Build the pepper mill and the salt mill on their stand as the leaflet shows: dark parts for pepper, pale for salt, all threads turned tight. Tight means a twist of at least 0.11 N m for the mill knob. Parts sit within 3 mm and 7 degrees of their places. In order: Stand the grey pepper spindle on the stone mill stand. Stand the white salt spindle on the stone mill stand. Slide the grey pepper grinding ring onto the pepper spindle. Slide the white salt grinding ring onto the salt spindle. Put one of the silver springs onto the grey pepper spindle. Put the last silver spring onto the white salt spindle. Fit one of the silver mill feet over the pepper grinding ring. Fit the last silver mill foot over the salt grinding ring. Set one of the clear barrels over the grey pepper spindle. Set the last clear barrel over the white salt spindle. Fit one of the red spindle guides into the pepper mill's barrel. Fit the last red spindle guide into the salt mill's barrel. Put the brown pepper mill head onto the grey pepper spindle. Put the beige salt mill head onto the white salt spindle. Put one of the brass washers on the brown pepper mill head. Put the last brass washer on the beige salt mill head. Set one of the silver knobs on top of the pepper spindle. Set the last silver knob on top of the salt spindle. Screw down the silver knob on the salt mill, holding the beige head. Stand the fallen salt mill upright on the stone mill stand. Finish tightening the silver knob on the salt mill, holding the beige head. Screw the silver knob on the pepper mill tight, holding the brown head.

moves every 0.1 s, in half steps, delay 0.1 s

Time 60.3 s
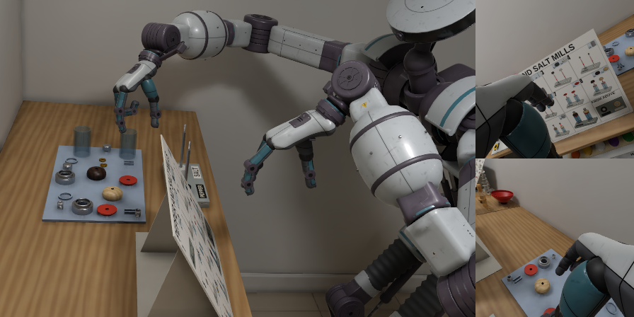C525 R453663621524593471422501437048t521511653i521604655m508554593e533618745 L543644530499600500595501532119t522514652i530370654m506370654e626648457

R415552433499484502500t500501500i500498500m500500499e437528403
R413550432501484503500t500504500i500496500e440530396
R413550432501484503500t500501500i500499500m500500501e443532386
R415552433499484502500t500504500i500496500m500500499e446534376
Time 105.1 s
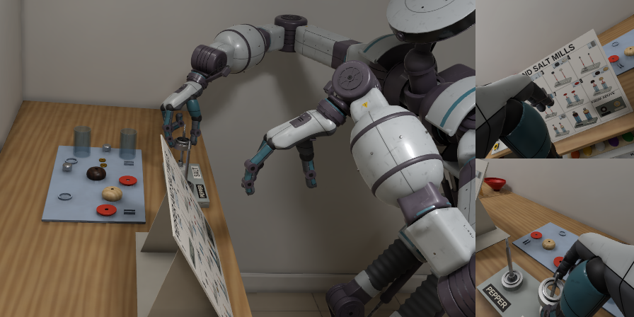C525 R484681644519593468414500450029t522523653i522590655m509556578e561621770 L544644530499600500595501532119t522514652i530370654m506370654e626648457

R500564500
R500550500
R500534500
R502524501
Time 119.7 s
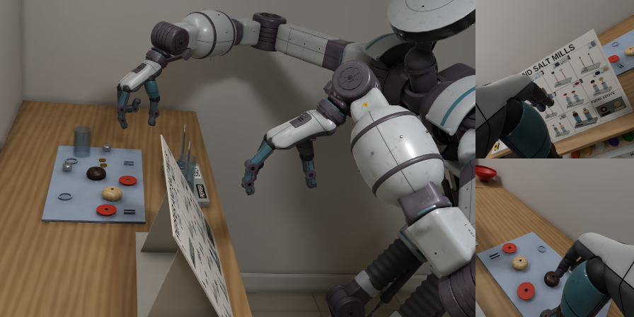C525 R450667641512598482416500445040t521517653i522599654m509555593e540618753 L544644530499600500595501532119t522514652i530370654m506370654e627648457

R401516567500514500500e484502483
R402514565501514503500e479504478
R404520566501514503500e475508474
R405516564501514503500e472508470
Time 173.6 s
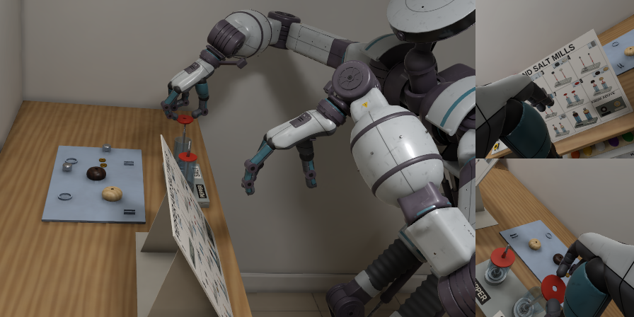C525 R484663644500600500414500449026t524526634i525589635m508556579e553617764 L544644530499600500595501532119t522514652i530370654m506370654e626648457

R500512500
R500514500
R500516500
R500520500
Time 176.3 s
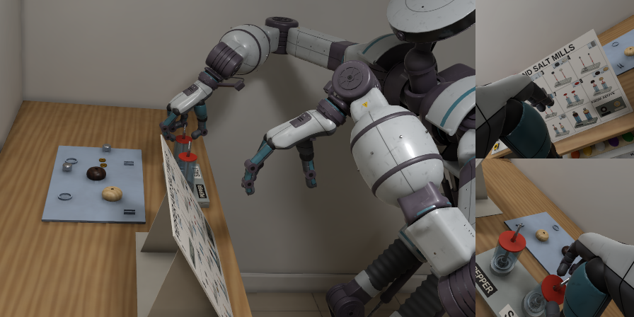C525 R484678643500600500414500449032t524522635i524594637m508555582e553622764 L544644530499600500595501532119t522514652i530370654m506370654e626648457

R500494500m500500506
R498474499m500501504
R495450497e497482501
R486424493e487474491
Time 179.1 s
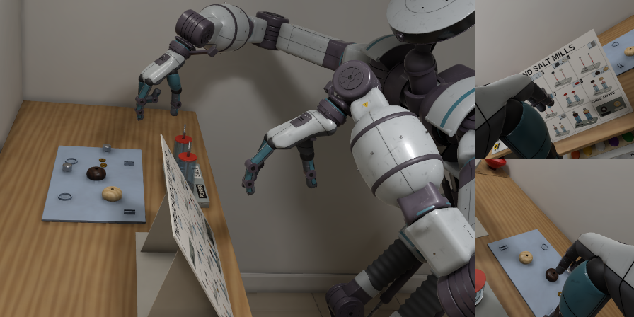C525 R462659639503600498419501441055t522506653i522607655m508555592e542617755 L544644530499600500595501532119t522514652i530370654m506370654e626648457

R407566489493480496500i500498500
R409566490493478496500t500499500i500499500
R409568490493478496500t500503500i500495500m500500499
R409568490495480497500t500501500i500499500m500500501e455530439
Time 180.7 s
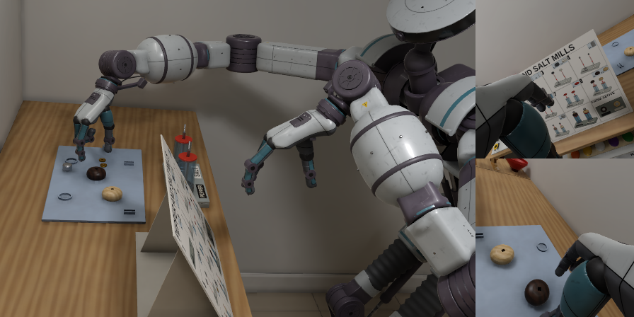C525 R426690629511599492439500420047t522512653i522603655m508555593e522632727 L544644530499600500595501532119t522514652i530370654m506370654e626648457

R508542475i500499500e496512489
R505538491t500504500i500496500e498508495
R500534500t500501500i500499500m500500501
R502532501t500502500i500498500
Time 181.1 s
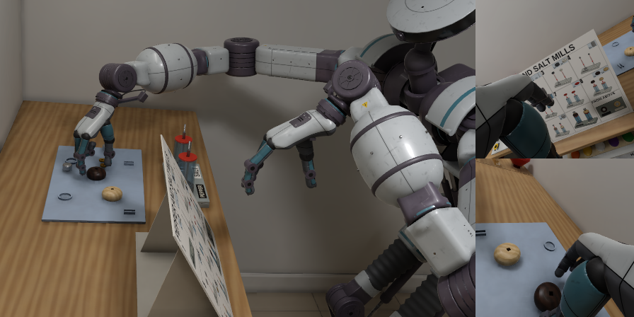C525 R427698625511599492439500421042t522515653i522600655m508555592e521634725 L543644530499600500595501532119t522514652i530370654m506370654e626648457

R500518500i500501500
R498506499
hold
R500500500
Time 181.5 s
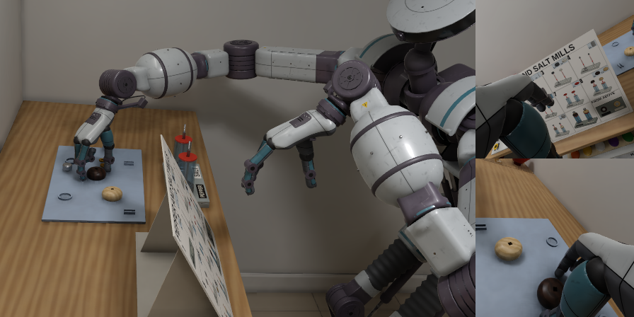C525 R427702625511599492439500421041t522515653i522600655m508555593e521636725 L543644530499600500595501532119t522514652i530370654m506370654e626648457

hold
Rt500503500i500497500
Rt500507500i500493500
Rt499510500i500490500
Rt500511500i501489500
Rt500501500i500498500
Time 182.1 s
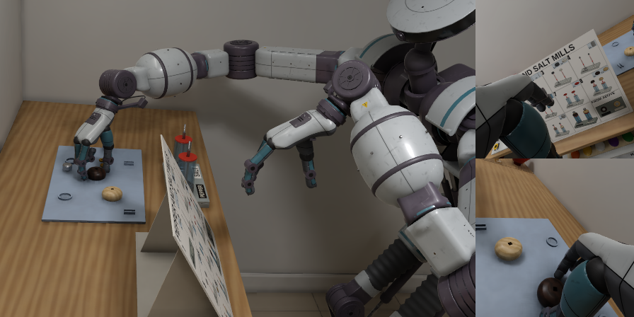C525 R427702625511599492439500421033t522521653i522594655m508555593e521636725 L544644530499600500595501532119t522514652i530370654m506370654e626648457

Rt501504499i501495499m500500498
Rt501510498i501489498m500499496
Rt501513498i502487498
R500492500t501515498i502486498m500500496
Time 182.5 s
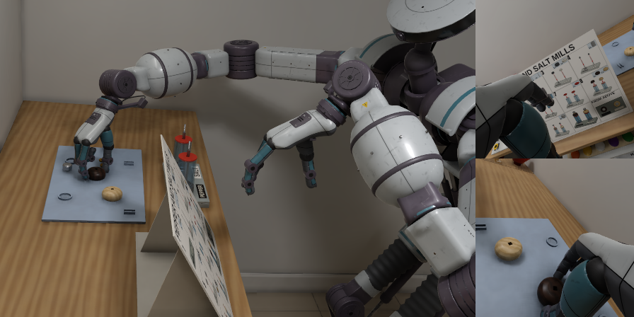C525 R427702625511599492439500421030t522523653i522591655m508554591e521636725 L544644530499600500595501532119t522514652i530370654m506370654e626648457

R500480500i502486498m500500496
R507458499m500500496
R519436498m500500496
R538420499500502500500e512462533
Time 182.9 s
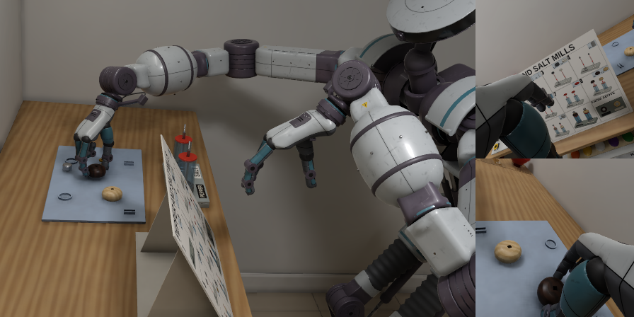C525 R428698625511599492439500421029t522524653i522591655m509554586e521635725 L543644530499600500595501532119t522514652i530370654m506370654e626648457

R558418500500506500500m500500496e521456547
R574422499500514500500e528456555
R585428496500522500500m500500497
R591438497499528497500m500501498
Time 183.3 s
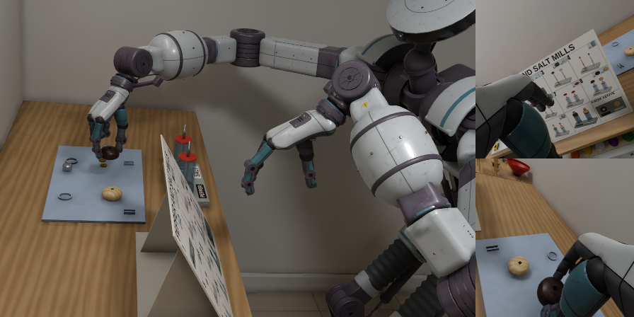C525 R436684624510599491437500422029t522524653i522591655m509554582e525627734 L543644530499600500595500532119t522514652i530370654m506370654e626648457

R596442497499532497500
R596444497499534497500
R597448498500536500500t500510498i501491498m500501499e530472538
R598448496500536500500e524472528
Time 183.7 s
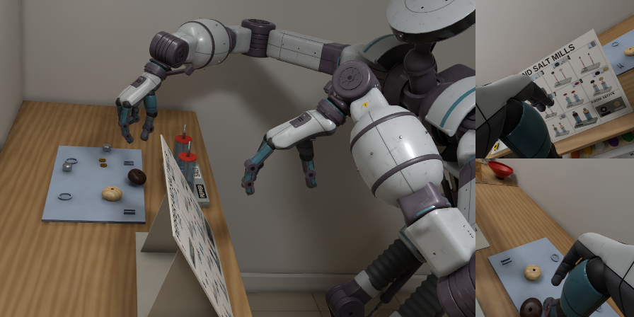C525 R457670624508599489421500439010t523536652i524578653m509555580e533622745 L544644530499600500595501532119t522514652i530370654m506370654e626648457

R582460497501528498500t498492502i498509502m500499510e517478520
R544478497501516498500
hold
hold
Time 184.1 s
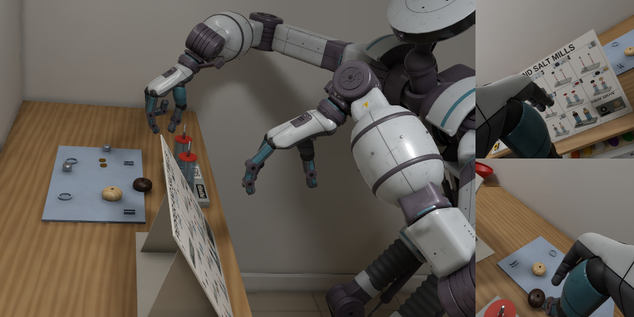C525 R472662623505599488410499456014t521534653i523583654m509554587e537617749 L544644530499600500595501532119t522514652i530370654m506370654e626648457

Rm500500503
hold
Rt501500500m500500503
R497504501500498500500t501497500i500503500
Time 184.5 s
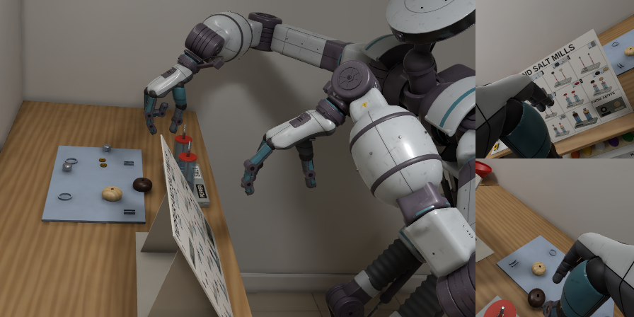C525 R472662623506599488410500456019t521530653i522586654m509554591e536617749 L543644530499600500595501532119t522514652i530370654m506370654e626648457

R488518501500490500500t500494500i499506500
R477534502500480500500t500491500i499509500
R470544503500468500500t500489500i499510500
R467546503500462500500t500490500i499509500
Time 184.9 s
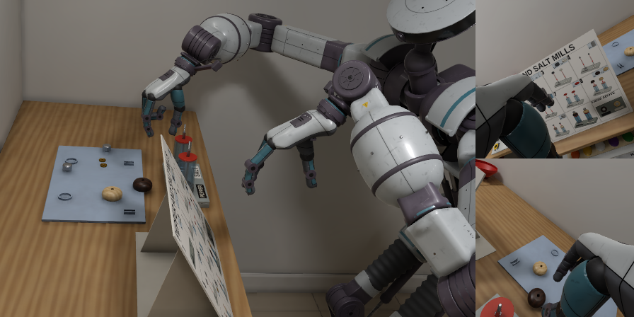C525 R470665623506599488413500450028t521525653i522592655m509554592e536619749 L544644530499600500595501532119t522514652i530370654m506370654e626648457

R468546502498460499500i500506500
R470544503498458499500
R470544503498458499500
R470544503500460500500e482516478
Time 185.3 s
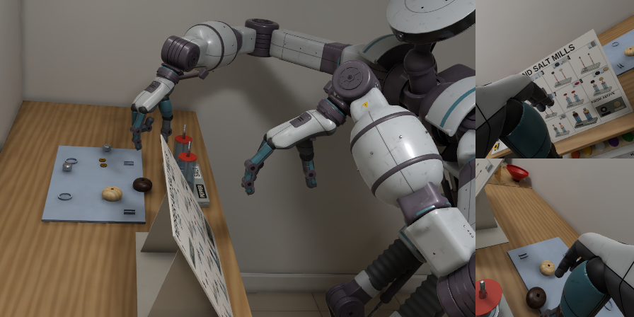C525 R464674624510599491430500428041t521515653i521600655m509554592e535623747 L544644530499600500595501532119t522514652i530370654m506370654e626648457

R468546502500460500500e477516470
R468546502500462500500
R472542502500468500500
R479532503500478500500
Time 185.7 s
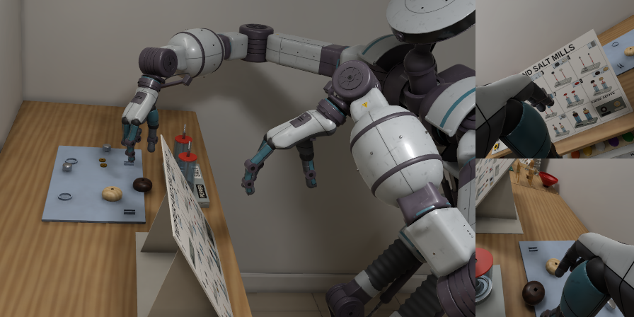C525 R457683624512599493453500412042t521515653i521601655m509554592e531627742 L544644530499600500595501532119t522514652i530370654m506370654e626648457

R488516501
hold
R500498500
hold
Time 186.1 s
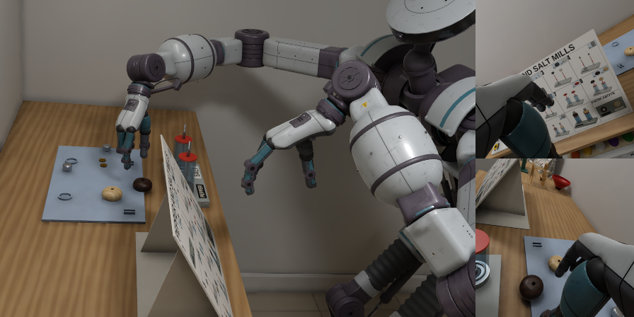C525 R454688625513599494462500408042t521515653i521601655m509554592e528629738 L543644530499600500595501532119t522514652i530370654m506370654e626648457

hold
R508506488
R522514473
R532528463
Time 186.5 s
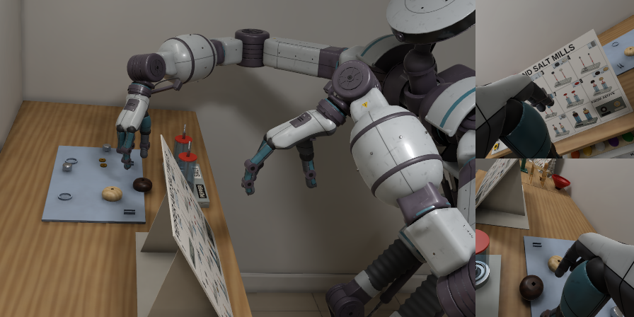C525 R455688624513599495462500408042t521515653i521601655m509554592e528630738 L543644530499600500595501532119t522514652i530370654m506370654e626648457

R531538460
R522544471
R509542487e498508495
R501536498
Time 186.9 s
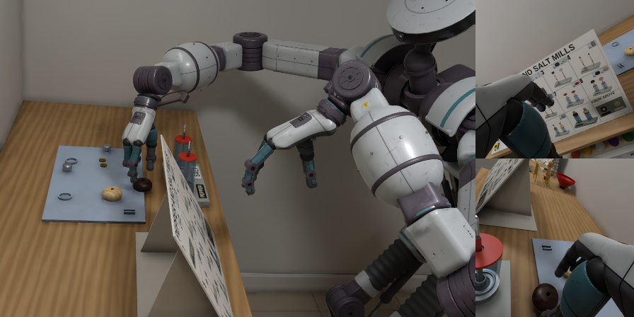C525 R461695617513599495462500408042t521515653i521601655m509554592e527632736 L544644530499600500595501532119t522514652i530370654m506370654e626648457

R499532502
R502524501
hold
hold
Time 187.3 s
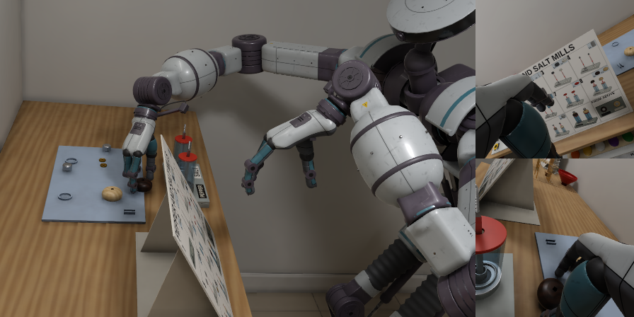C525 R461701617513599495462500408042t521515653i521601655m509554592e527634736 L544644530499600500595501532119t522514652i530370654m506370654e626648457

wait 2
Rt501505500i500497500
Rt501508500i500494500
Rt500511500i500491500
Rt500511500i501490500
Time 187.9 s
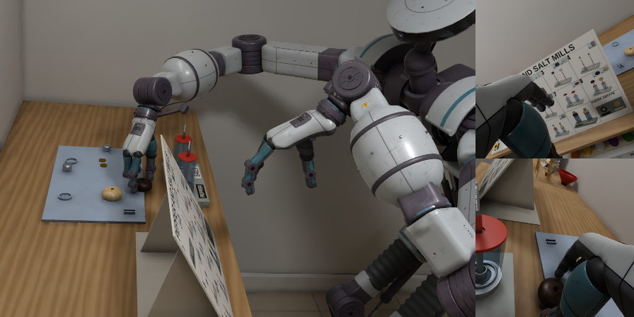C525 R461701617513599495462500408037t522519653i521598655m509554592e527634736 L544644530499600500595501532119t522514652i530370654m506370654e626648457

Rt500499500i500499500
Rt500502499i500496499m500500499
Rt501508498i501490498m500500496
Rt501513498i502487498
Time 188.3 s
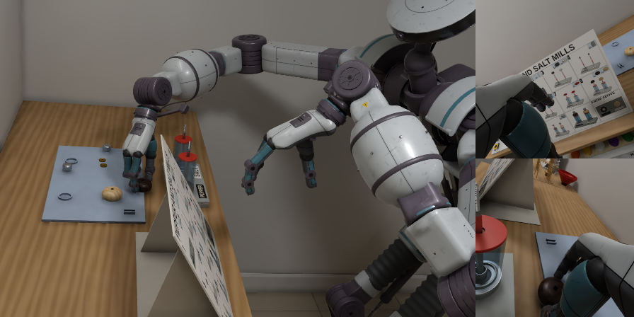C525 R461701617513599495462500408031t521523653i522593655m509554592e527634736 L544644530499600500595501532119t522514652i530370654m506370654e626648457

Rm500500496
Rt501514498i502487498m500500496
Rm500500496
Ri501487498m500500496
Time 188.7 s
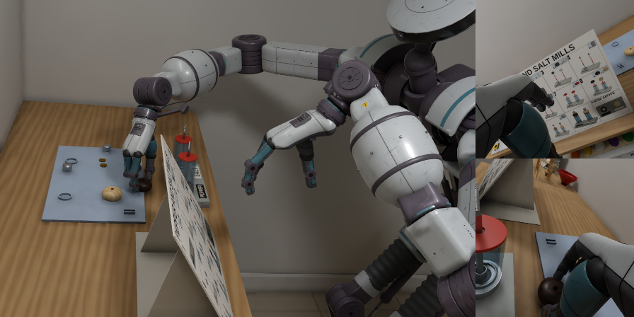C525 R461701617513599495462500408028t521524653i522592654m509554587e527634736 L544644530499600500595501532119t522514652i530370654m506370654e626648457

Rm500500496
hold
Rm500500496
hold
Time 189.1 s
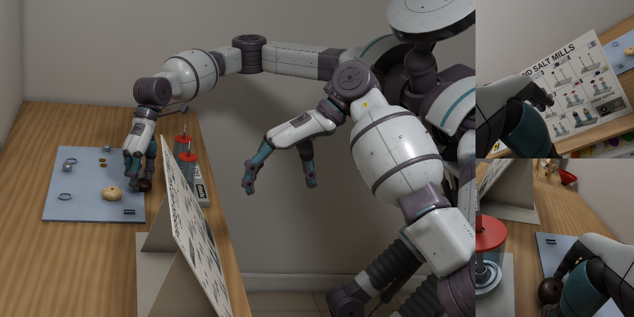C525 R461701617513599495462500408028t521524653i522592654m509554582e527634736 L544644530499600500595501532119t522514652i530370654m506370654e626648457

R500490500
R500474500m500502499
R500446500
R502418501
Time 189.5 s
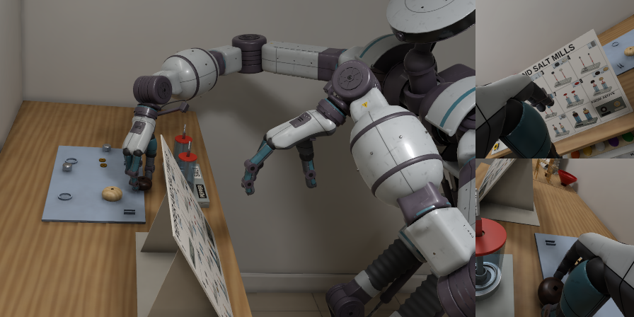C525 R461699617513599495462500408028t521524653i522592654m509555579e527633736 L543644530499600500595501532119t522514652i530370654m506370654e626648457

R507396499e502460510
R515386501e504454513
R538394504500502500500e512454522
R562404506500508500500e523462534
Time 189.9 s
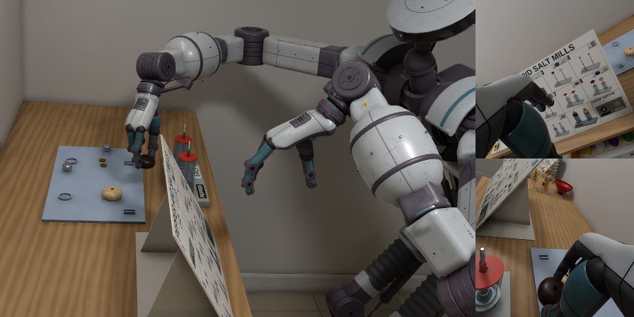C525 R462680617513599494461500408029t521525653i522592654m509556579e528627738 L543644530499600500595501532119t522514652i530370654m506370654e626648457

R578420510500516500500e532464543
R582434510500522500500
R572452509500522500500
R555466506501516498500
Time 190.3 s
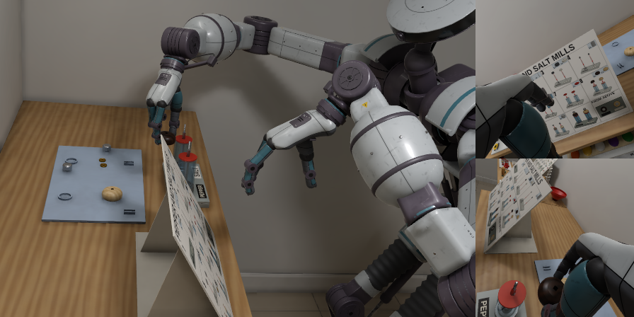C525 R476663618511599493453499412029t521525653i522592654m509556579e534619746 L544644530499600500595501532119t522514652i530370654m506370654e626648457

R532482503
R512492499499502497500
hold
hold
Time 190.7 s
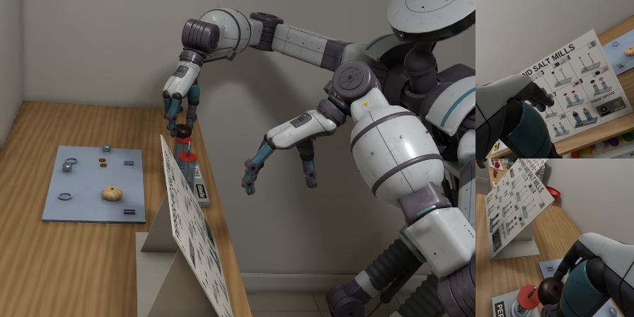C525 R484659619511599493446500416029t521525653i522592654m509556579e537617750 L544644530499600500595501532119t522514652i530370654m506370654e626648457

hold
R507500495
R514502489
R522502484
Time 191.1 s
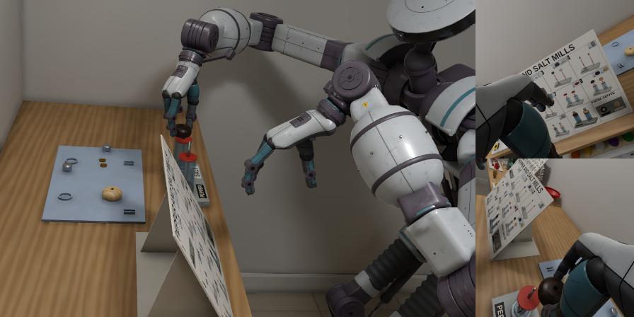C525 R484658619512599492446500416029t521525653i522592654m509556579e537617750 L544644530499600500595501532119t522514652i530370654m506370654e626648457

R525502481
R524500483
R518502487
R510504494
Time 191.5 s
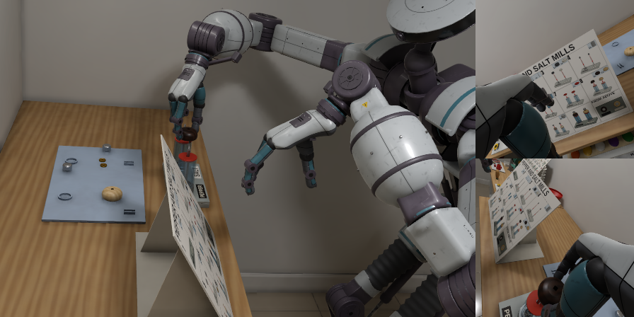C525 R488659616512599492446500416029t521525653i522592654m509556579e536618749 L544644530499600500595501532119t522514652i530370654m506370654e626648457

R503508499
R500512500e500498500
R500516500e499498497
R500518500e503502504
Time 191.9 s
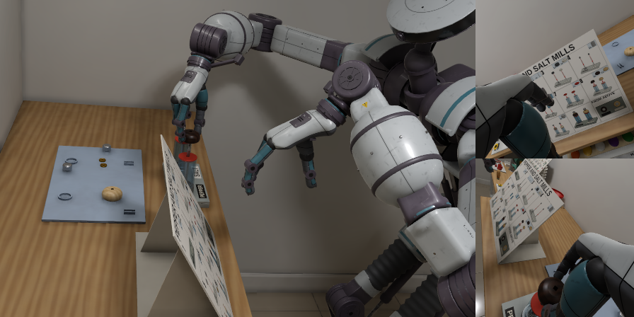C525 R490660615512599492446500416029t521525653i522592654m509556579e536618749 L544644530499600500595501532119t522514652i530370654m506370654e626648457

R500522500
R500532500t502514498
R500538500
R500534500
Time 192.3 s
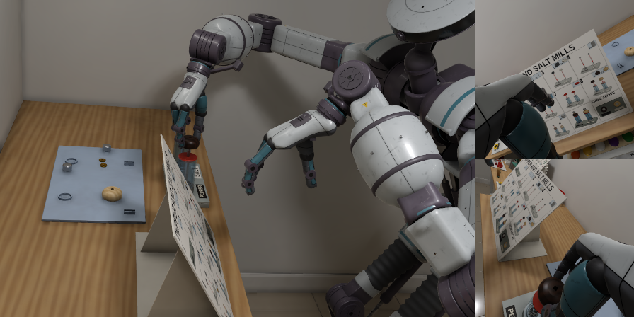C525 R490665614512599492446500416029t521525653i522592654m509556579e536619749 L544644530499600500595501532119t522514652i530370654m506370654e626648457

R500526500
R500518500
R500514500
R500510500
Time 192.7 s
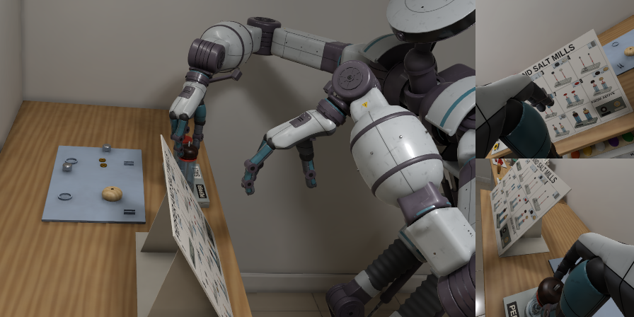C525 R490670614512599492446500416029t522525653i522592654m509556579e536621749 L543644530499600500595501532119t522514652i530370654m506370654e626648457

R500508500
hold
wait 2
R498500499
hold
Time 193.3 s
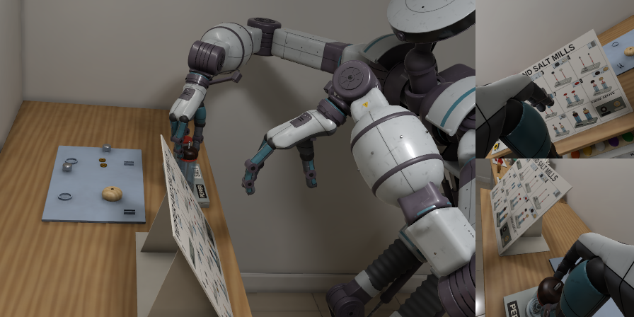C525 R490672615512599492446500416029t522525653i522592654m509556579e536622749 L544644530499600500595501532119t522514652i530370654m506370654e626648457

hold
R500502500
R500500500
hold
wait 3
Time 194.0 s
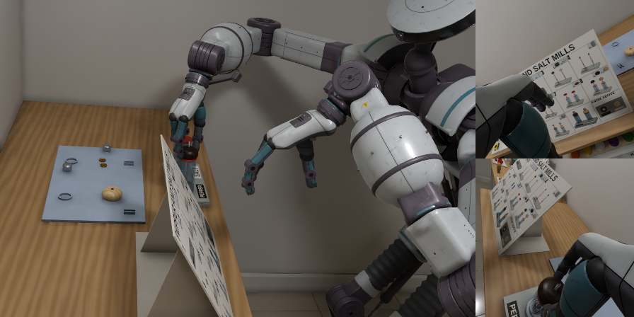C525 R490672615512599492446500416029t522525653i522592654m509556579e536622749 L544644530499600500595501532119t522514652i530370654m506370654e626648457

Rt501507499i501493499
Rt501500500i500499500
Rt500499500i500501500
hold
Rt499500500i500501500
Rt500499500i500501500
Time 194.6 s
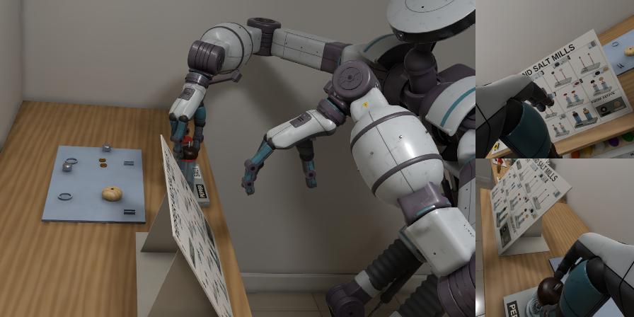C525 R490672614512599492446500416032t523523653i522594654m509556579e536622749 L544644530499600500595501532119t522514652i530370654m506370654e626648457

Rt500495500i500505500m500500501
Rt499491500i500508500m500499506
Rt499493500i500506500m500500507
Rt499497500i500502500m500500507
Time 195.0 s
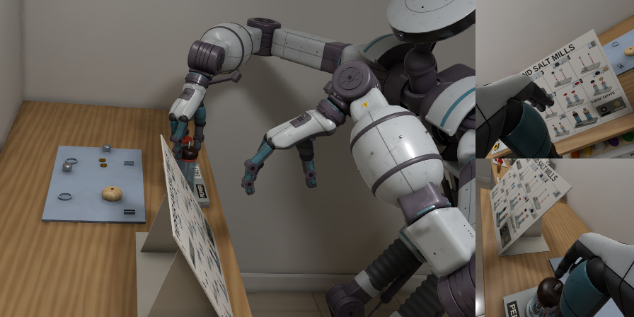C525 R490672614512599492446500416041t522517653i522600654m509555582e536622749 L544644530499600500595501532119t522514652i530370654m506370654e626648457

Rm500500507
Rm500499506
R500490500m500499505
R500474500
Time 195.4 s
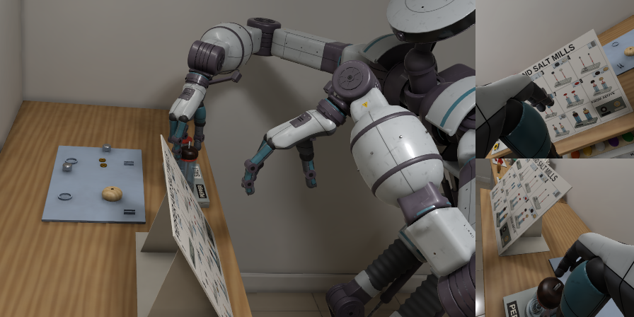C525 R490672614512599492446500416042t521515653i522600654m509555591e536622749 L544644530499600500595501532119t522514652i530370654m506370654e626648457

R491452500
R475434496
R448442492500506500500
R420474489500516500500e473486469
